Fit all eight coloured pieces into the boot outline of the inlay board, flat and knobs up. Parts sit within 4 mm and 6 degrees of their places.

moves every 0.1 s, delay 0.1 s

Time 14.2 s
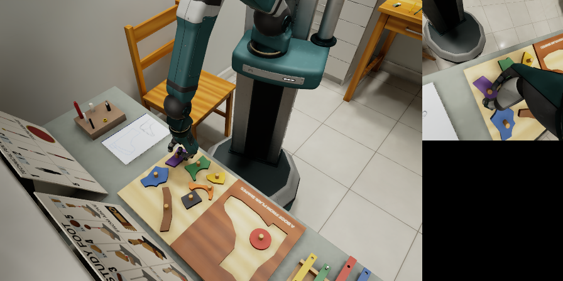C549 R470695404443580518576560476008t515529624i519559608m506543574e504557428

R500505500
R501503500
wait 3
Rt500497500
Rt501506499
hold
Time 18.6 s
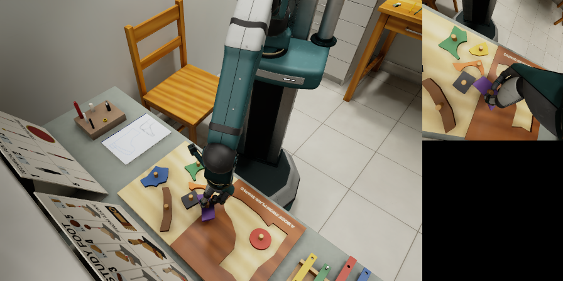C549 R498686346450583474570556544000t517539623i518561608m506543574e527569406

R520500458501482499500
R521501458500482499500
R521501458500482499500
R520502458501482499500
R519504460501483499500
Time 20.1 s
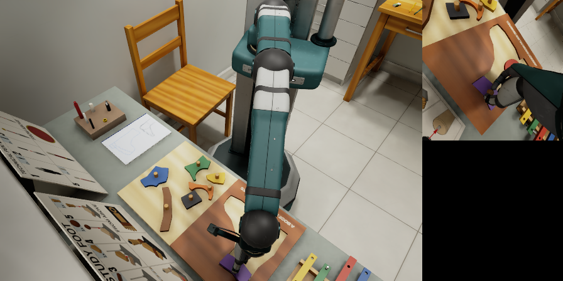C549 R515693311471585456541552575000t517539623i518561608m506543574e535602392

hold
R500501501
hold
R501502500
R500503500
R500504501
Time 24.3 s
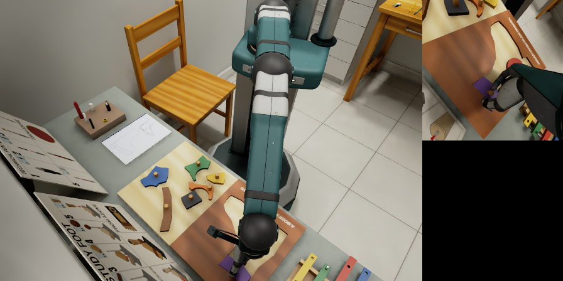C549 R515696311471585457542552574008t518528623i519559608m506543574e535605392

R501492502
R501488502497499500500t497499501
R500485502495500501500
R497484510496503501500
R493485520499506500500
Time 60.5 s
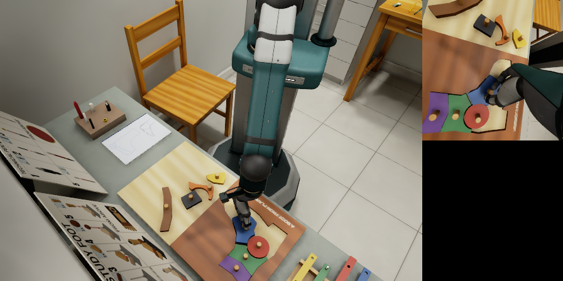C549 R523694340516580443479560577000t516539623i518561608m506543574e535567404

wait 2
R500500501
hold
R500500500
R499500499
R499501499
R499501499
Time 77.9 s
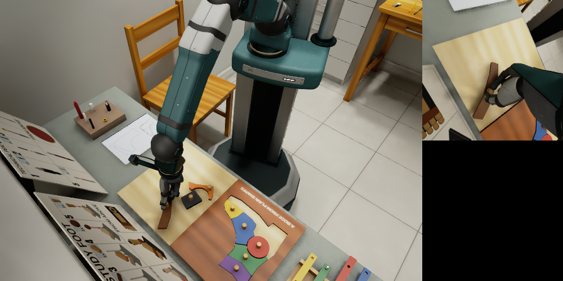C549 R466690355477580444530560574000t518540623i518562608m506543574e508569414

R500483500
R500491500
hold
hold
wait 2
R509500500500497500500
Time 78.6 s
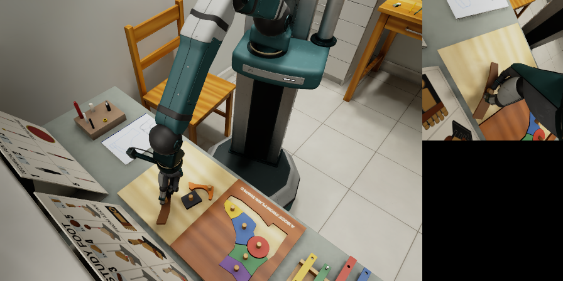C549 R466686355477580444530560574000t518540623i518562608m506543574e509566416

R520500499500493500500
R533499499501488500500
R542499499501485499500
R547500499501483499500
R547500499501483500500
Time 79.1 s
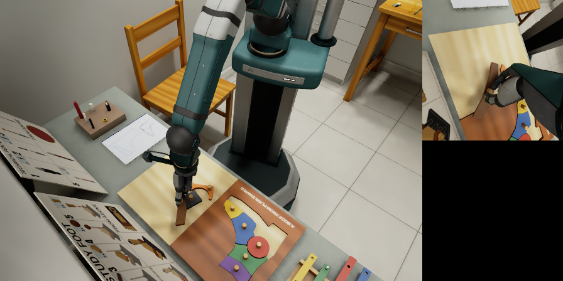C549 R483686354489581442515559579000t518540623i518562608m506543574e517561415

R547500499501483499500
R547499499501483499500
R547500499501482499500
R547501498501482500500
R546502498501483500500
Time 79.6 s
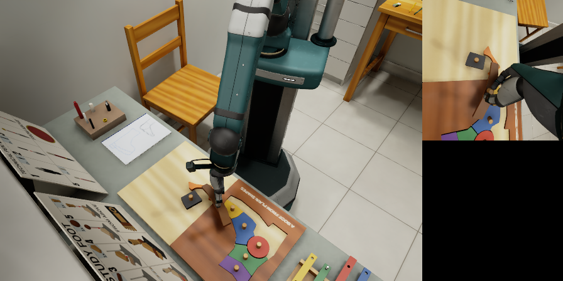C549 R510686353509581443489558581000t518540623i518562608m506543574e530557413

R544503499501484500500
R532503499501488500500
R519503500500493500500
R508507500500497500500
R502511500
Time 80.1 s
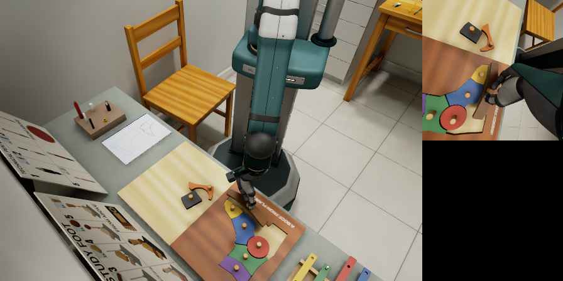C549 R528688352522582447472558577000t518540623i518562608m506543574e537558411

R499511500
R499507500
hold
R500501500
hold
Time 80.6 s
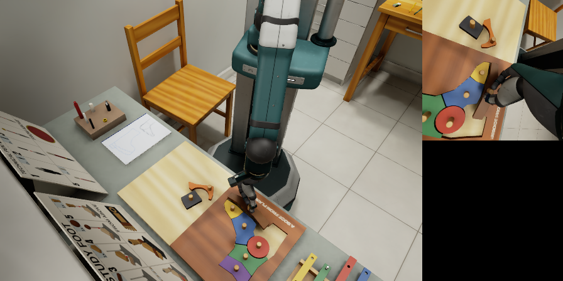C549 R528692352522582447472557577000t518540623i518562608m506543574e537560409

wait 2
R500501500
R499502501
R499502501
R500502500
R500502500
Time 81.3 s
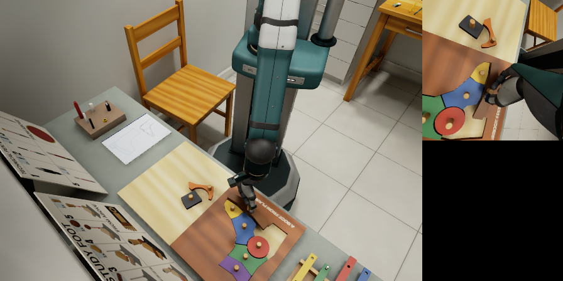C549 R528693352522582447472557577000t518540623i518562608m506543574e537560409

R500502500
R500503500
hold
R500501500
hold
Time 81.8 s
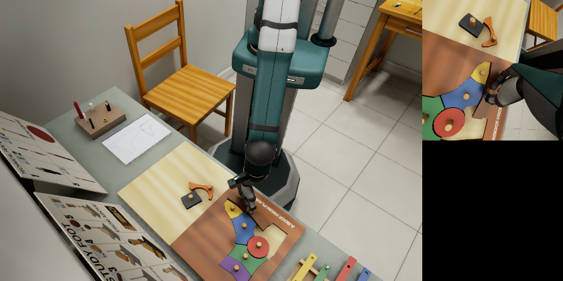C549 R528694352522582447472557577000t518540623i518562608m506543574e537561408

hold
hold
R500501500
R500503500
R500504500
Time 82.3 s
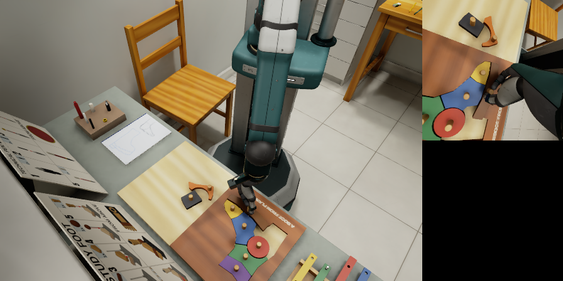C549 R528694352522582447472557577000t518540623i518562608m506543574e537562408

R500503501500499500500
R500502501
R500502501
R500502501
hold
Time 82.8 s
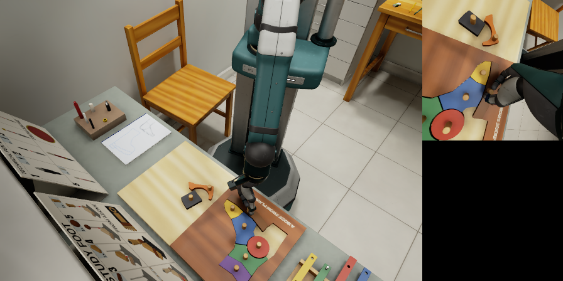C549 R528696352523582447471557577000t518539623i518561608m506543574e536563407

hold
hold
Rt500497500
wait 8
R500497501t501500501
R499493501
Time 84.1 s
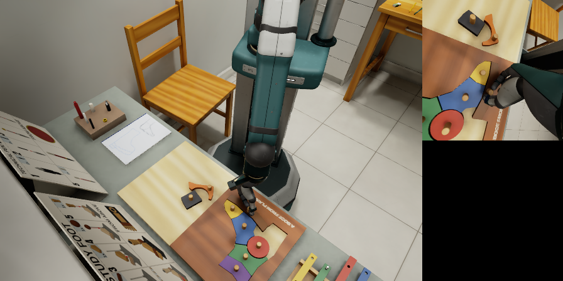C549 R528696352523582447471557577000t519536623i518560608m506543574e536563407

R499488501499499500500
R499485501498499500500
R496484501498497500500
R491486502500492500500
R483488503500487500500
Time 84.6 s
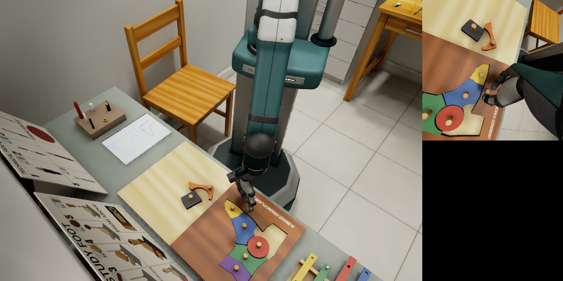C549 R526688353526581447466559573001t520536624i518560608m506543574e536557412

R478491504500483500500
R476495504500482500500
R476498504500482500500
R476500505500481500500
R476500505499481500500
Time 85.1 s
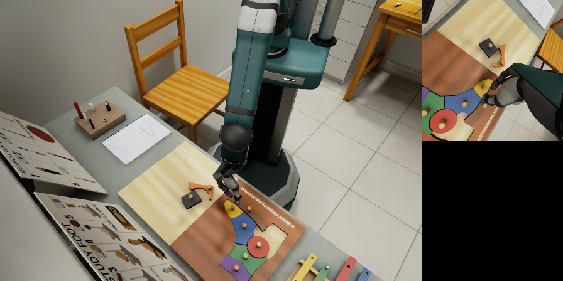C549 R515685356541580457446559560001t520536624i518560608m506543574e529556415

R477500504499481500500
R477500504500481500500
R476500504500482500500
R477500504499482500500
R477500504499481500500
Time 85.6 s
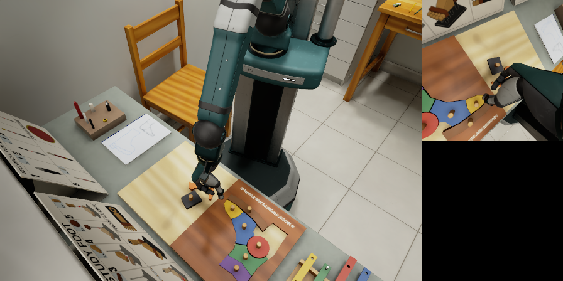C549 R501685359555580476428560534001t520536624i518560608m506543574e520558417

R477501504500481500500
R477502503500482500500
R477503503499482500500
R478506504499481500500
R479507504500482500500
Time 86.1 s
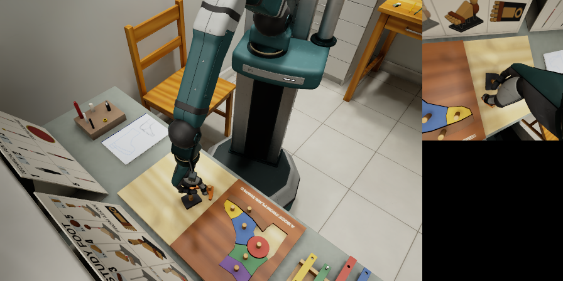C549 R490687362560580494421560509001t520536624i518560608m506543574e513561417

R484508503500487500500
R491508501499493500500
R497505501499497500500
R499501500
R500500500500500500500
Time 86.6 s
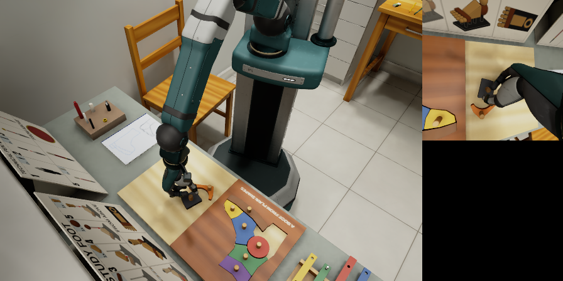C549 R484690364560580504420560495001t520536624i518560608m506543574e509565416

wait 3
Rt496488500
Rt496494500
hold
hold
Rt499501500
hold
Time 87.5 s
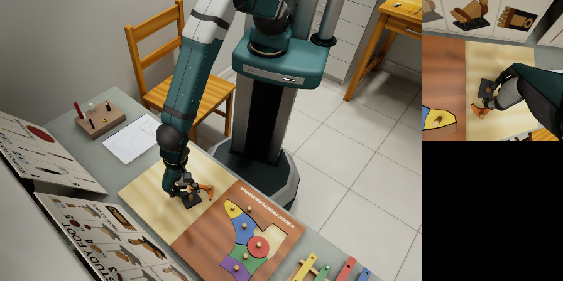C549 R484690364560580504420560495007t515530624i518560608m506543574e509565416

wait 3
R500504500t500499500
R500509500
R499511500
R499510500
R500508500t501500500
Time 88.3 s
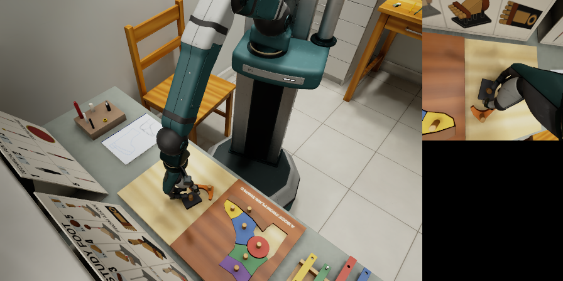C549 R484694364560580504420560495007t515530624i518560608m506543574e508568415

R500506500
R500503500
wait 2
Rt500497500
Rt501506499
hold
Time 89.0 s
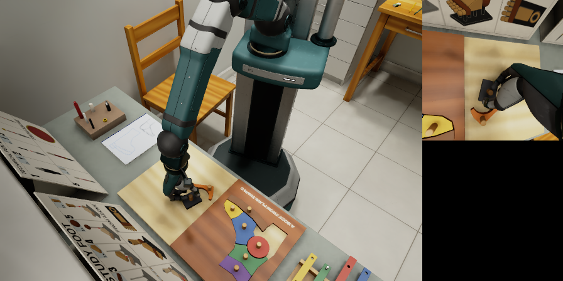C549 R484696364560580504420560495008t516529624i518560608m506543574e507569415

hold
Rt501506499
Rt501506499
Rt501506499
Rt502506499
Rt502506499
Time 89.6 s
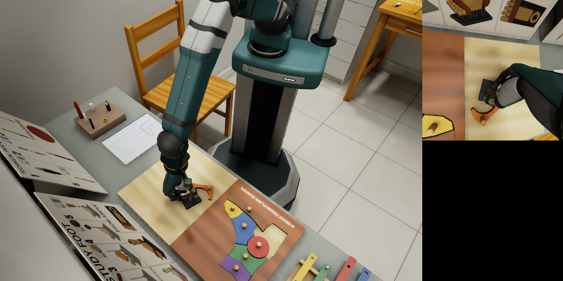C549 R484696364560580504420560495000t518539623i518561608m506543574e507569415

hold
Rt501505499
hold
R500500500
R500497500t500504498
R500493500
R500486500
R500480500
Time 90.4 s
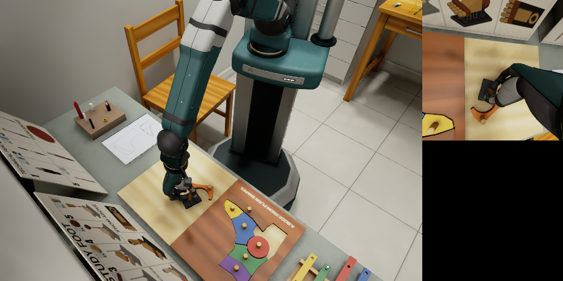C549 R484694364560580504420560495000t518540623i518562608m506543574e508567416

R500480500
R500484500
R500491500
R500497500
hold
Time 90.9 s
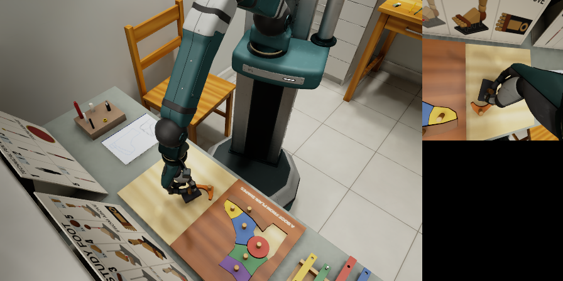C549 R484686364560580504420560495000t518540623i518562608m506543574e510563418

hold
hold
R506500498500503500500
R513500495500508500500
R522500491501513500500
R529500488502517499500
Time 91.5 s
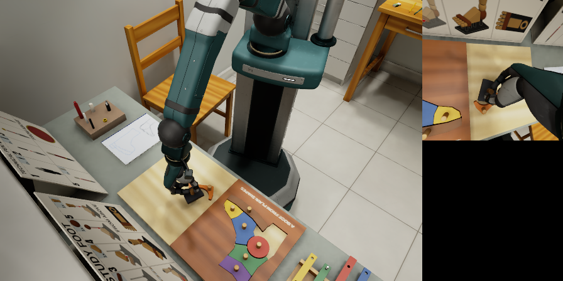C549 R488686362560580499420560501000t518540623i518562608m506543574e513562417

R532500487502519499500
R532500487502519500500
R532499487502519500500
R532499487502519500500
R532500487502519501500
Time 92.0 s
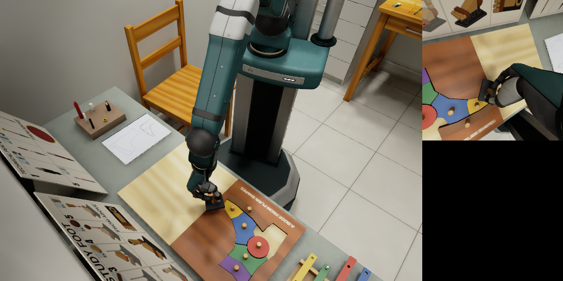C549 R506686354557580481427560532000t518540623i518562608m506543574e523561413

R532500487502519501500
R532500487502519501500
R532499487502519501500
R532499487502519501500
R532500487502519502500
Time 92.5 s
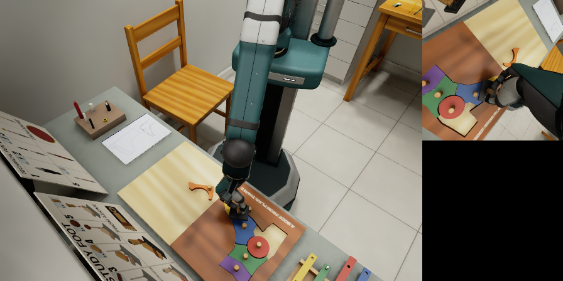C549 R523686345546582465442557558000t518540623i518562608m506543574e533562409

R532501487502518502500
R532501486502518502500
R533501486502519502500
R531502487501518502500
R522503491501513502500
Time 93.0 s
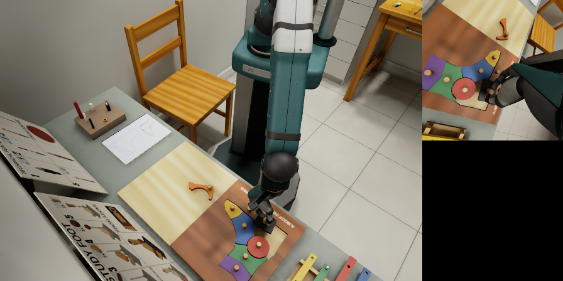C549 R540686337528585455464553577000t518540623i518562608m506543574e545566404

R513504495501508501500
R505508497
R501511499
R499511500
R499507500
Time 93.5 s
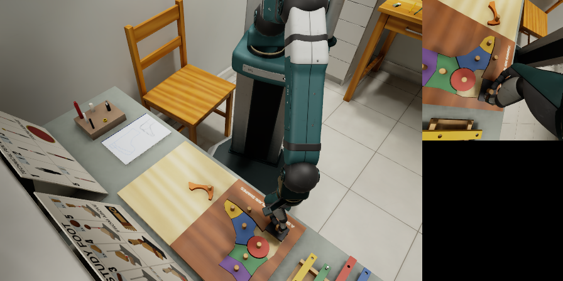C549 R545690335522586453472551581000t518540623i518562608m506543574e547569402

R500504500
hold
hold
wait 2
R500501501
R500502501500501500500
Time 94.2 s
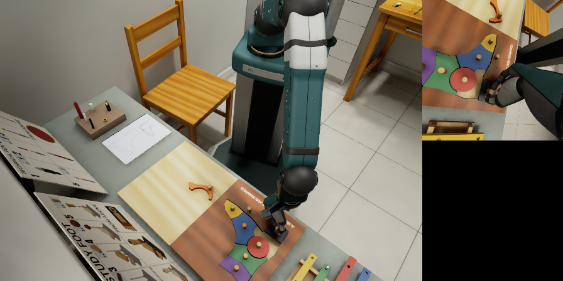C549 R545692335522586453471551581000t518540623i518562608m506543574e547571401

R500503501
R500503500
R499503500
R499503500
R500503500
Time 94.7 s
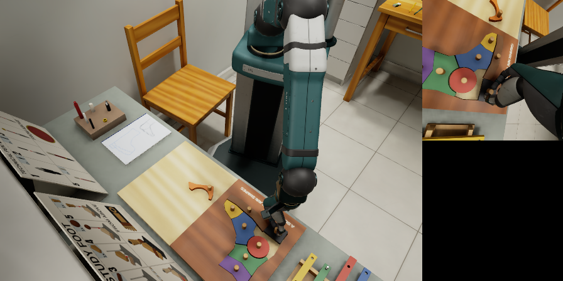C549 R545694335521586453472551581000t518540623i518562608m506543574e547572401

R500503500
R500502500
hold
hold
hold
hold
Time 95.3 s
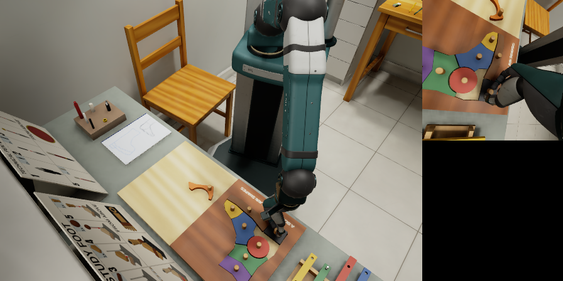C549 R545695335521586453472551581000t518540623i518561608m506543574e547572400

R500501500
R500502500
hold
hold
hold
